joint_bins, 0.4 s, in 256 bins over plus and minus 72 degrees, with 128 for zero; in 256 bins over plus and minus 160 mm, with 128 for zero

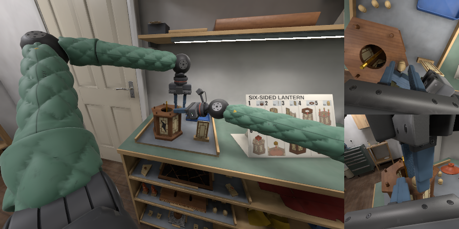R joints 92 5 -86 102 -55 20 -34, 529 445 176, -30 92 -23, 95 31 0, 0. L joints -5 120 16 122 120 -82 67, 563 450 191, 0 0 -100, 52 -85 0, 33. Torso joints 458. Base. Camera 123 70 419, 64 64 -43, 71 -71 0

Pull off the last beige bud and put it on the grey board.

128 128 128 128 128 128 128 0 128 127 127 129 126 129 129 77 128 128 128 128
